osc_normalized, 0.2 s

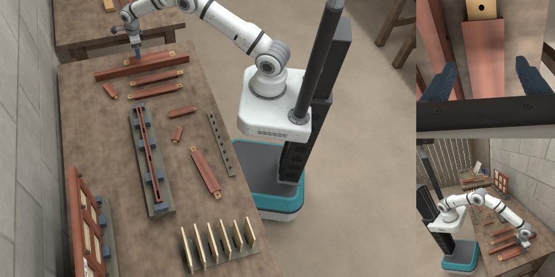R 718 -217 72, 0 1 -100, 42 -91 -1, 76. Base. Camera 138 1111 1334, 9 -56 -82, -99 -16 0

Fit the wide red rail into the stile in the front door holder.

[-0.206, -0.093, 0.007, 0.000, 0.000, 0.000, -0.38, 0.000, 0.000, 0.000]
